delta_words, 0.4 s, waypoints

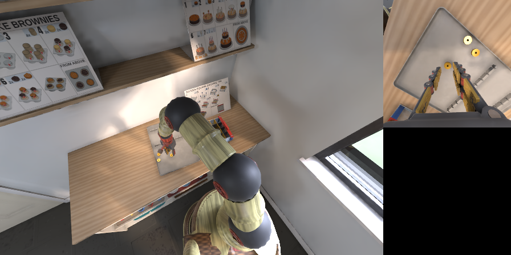R -150 976 442, 0 100 -1, -89 1 46, 34. Base. Camera 1865, 0 83 56, 100 0 0

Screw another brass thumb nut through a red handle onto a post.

R left 3 down 40 tipaway 1 tipleft 1 close 19 B500500500
